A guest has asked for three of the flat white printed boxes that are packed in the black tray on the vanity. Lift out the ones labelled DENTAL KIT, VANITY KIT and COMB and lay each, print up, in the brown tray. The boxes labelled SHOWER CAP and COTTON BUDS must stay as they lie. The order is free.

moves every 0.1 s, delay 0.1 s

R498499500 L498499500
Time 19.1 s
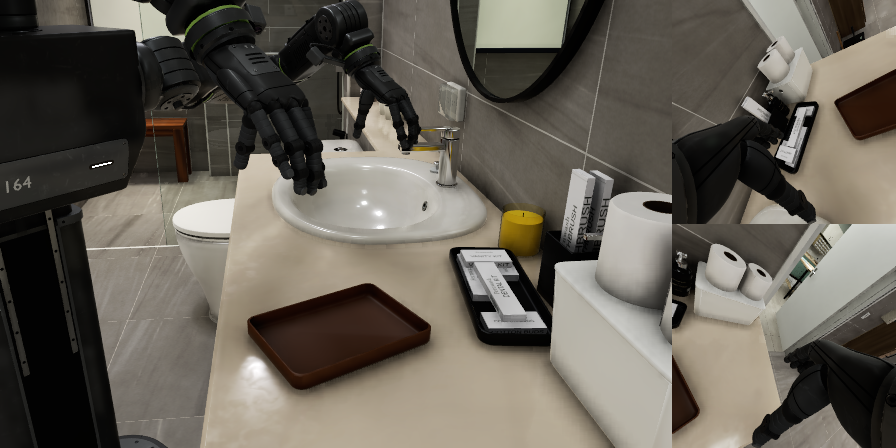C522 R486539381500600500578500438081t513490603i518589604m503590605r489590602l476588586e401481359 L519557485500600500422500562081t513510603i518411604m503410605r489410602l476412586e462545555

hold
Li501500500r500509501l500502501
Lm501500500r500536496l502520506
Li502500500m502500500r502554473l505545497
Lr502544457l506551473
Lr502520462l504533460
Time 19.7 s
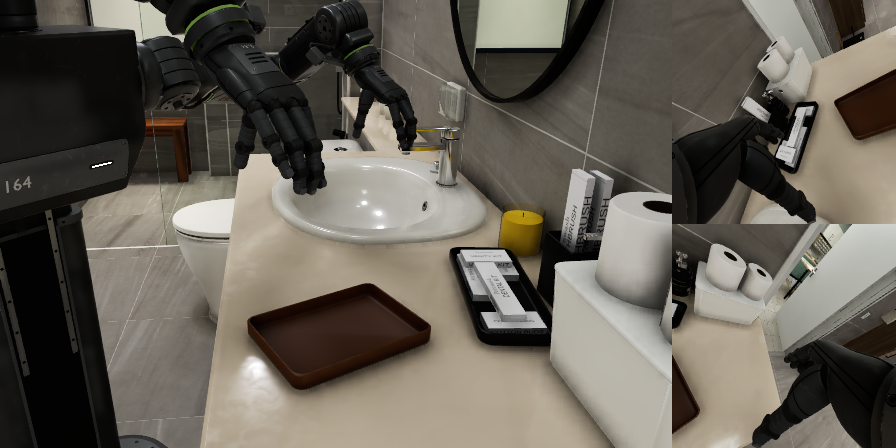C522 R486539381500600500578500438081t513490603i518589604m503590605r489590602l476588586e401481359 L519557485500600500422500562081t513510603i519411604m505410605r490457588l479446589e462545555

hold
Ll500500488
Lr500500498l500499496
L499499499r500500498l500500498
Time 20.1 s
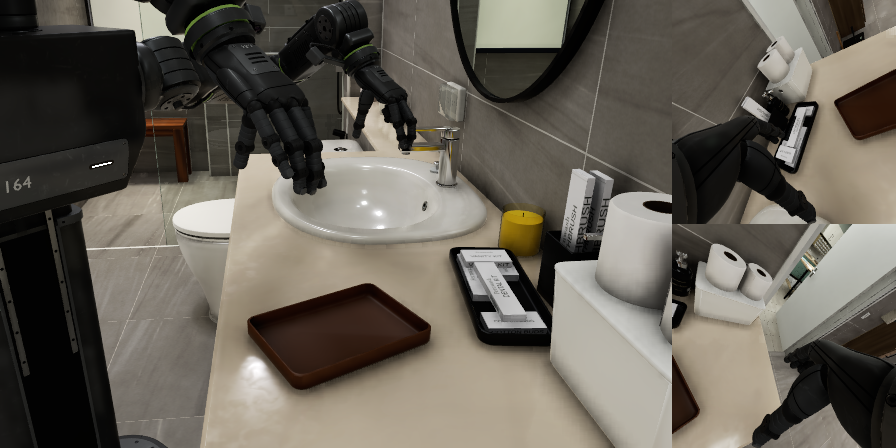C522 R486539381500600500578500438081t513490603i518589604m503590605r489590602l476588586e401481359 L519557485500600500422500562081t513511603i520411604m505410605r491467558l482467551e462545555

L500501498499499500500
L502503497498499501500r500500498e503503498
L505506494497498502500e506505496
L508509491496497503500e509508494
L510512488495495504500e512509491
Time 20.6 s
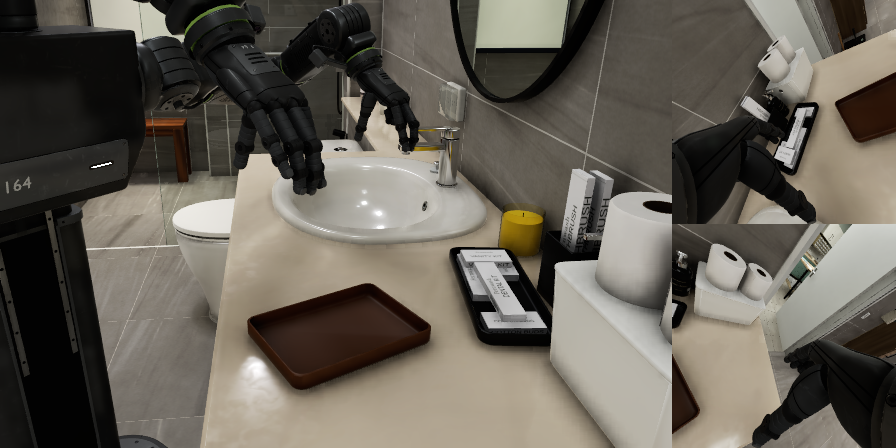C522 R486539381500600500578500438081t513490603i518589604m503590605r489590602l476588586e401481359 L521559483498600497421500561081t513511603i520411604m505410605r491467556l482468550e463546554

L513515485495494505500e514510490
L514518481494493506500e516511488
L516520478494493506500e519510486
L518522475495493506500e521511484
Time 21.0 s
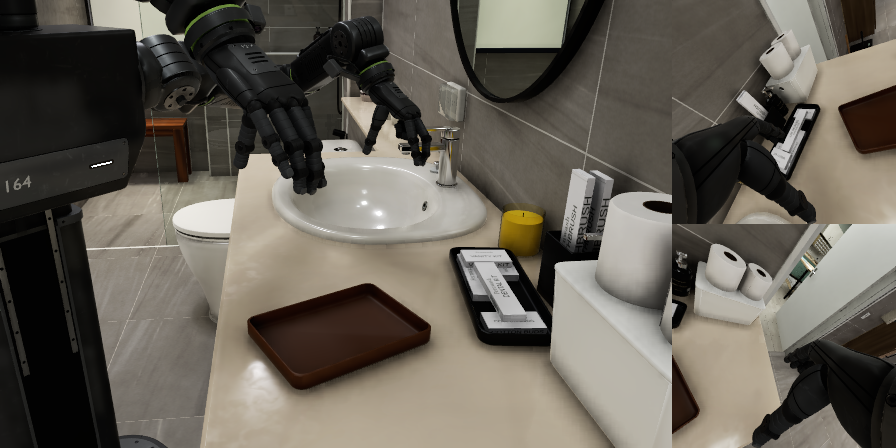C522 R486539381500600500578500438081t513490603i518589604m503590605r489590602l476588586e401481359 L525564477492599491417498555081t513511603i520411604m505410605r491467556l482468550e468550550

L520523474496492506500e522508484
L520524473497491505500e523506482
L521525473498490505500e523503482
L522526475499490504500e523501481
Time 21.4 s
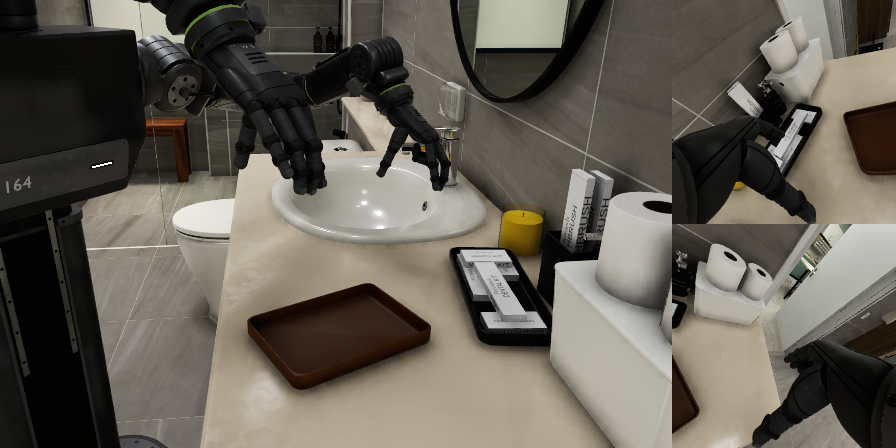C522 R486539381500600500578500438081t513490603i518589604m503590605r489590602l476588586e401481359 L532572469486598486412494548081t513511603i520411604m505410605r491467556l482468550e476552544

L523525478501489503500e522498482
L524525482502488501500e521496482
L525524487504488500500e520493483
L526522493505487498500e518490485
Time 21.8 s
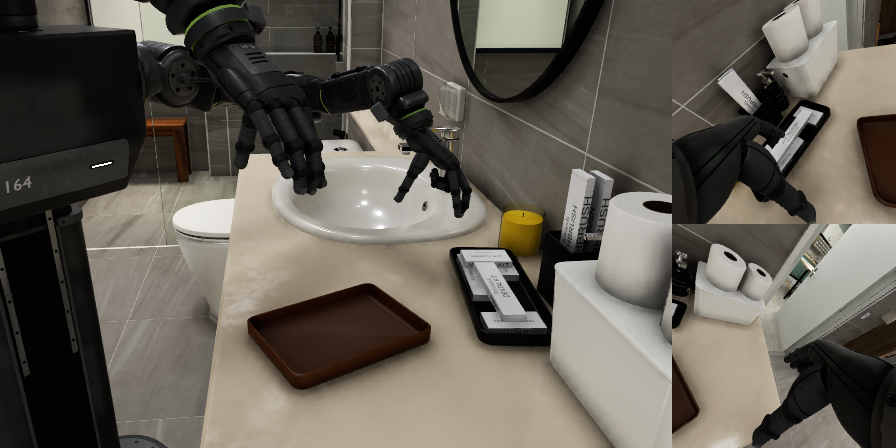C522 R486539381500600500578500438081t513490603i518589604m503590605r489590602l476588586e401481359 L540581462484598486407490537081t513511603i520411604m505410605r491467556l482468550e483550539

L527520499505487497500e516487487
L527518505506486496500e513486490
L527516511506487496500e511486492
L526514516506487495500e509485494
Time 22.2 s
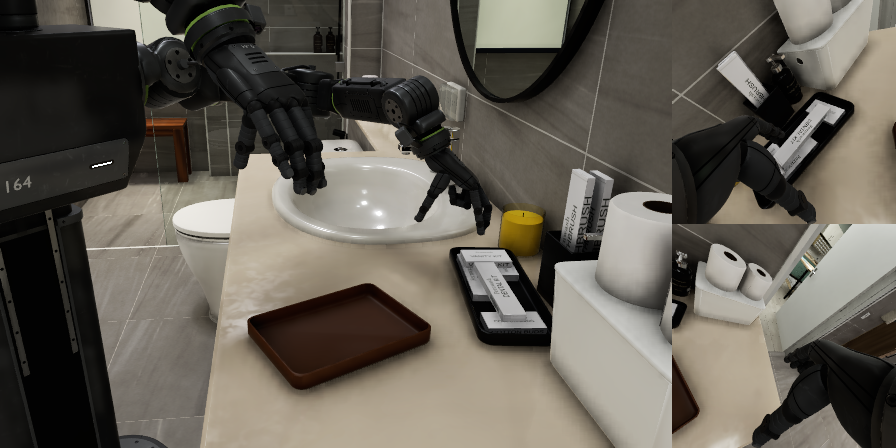C522 R486539381500600500578500438081t513490603i518589604m503590605r489590602l476588586e401481359 L549587463489599490403491522081t513511603i520411604m505410605r491467556l482468550e487546535

L524512519506487495500e507488495
L522510521506488494500e505487497
L520508522506489495500e504491497
L517506521505491495500e503492498
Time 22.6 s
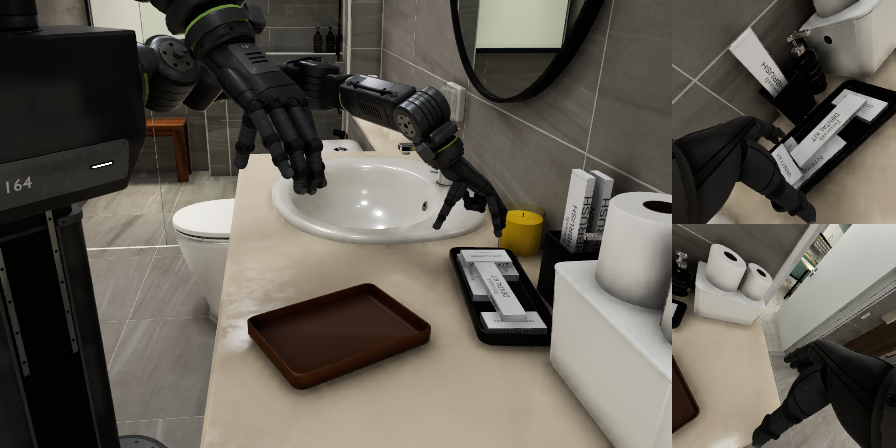C522 R486539381500600500578500438081t513490603i518589604m503590605r489590602l476588586e401481359 L557591469495600496400496508081t513511603i520411604m505410605r491467556l482468550e489542534

L514505519504492496500e502494499
L511503516503493496500e501494500
L507502512502495497500
L504500508
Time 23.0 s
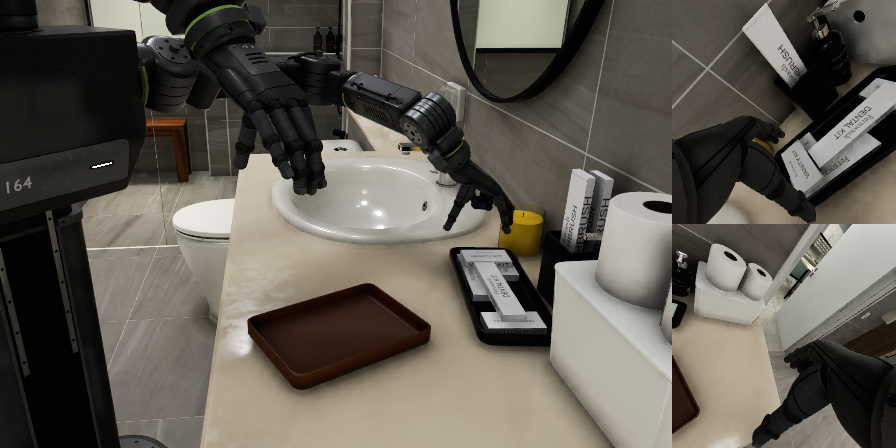C522 R486539381500600500578500438081t513490603i518589604m503590605r489590602l476588586e401481359 L562593475499600499400499500081t513511603i520411604m505410605r491467556l482468550e489540534

hold
hold
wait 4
L497498499
hold
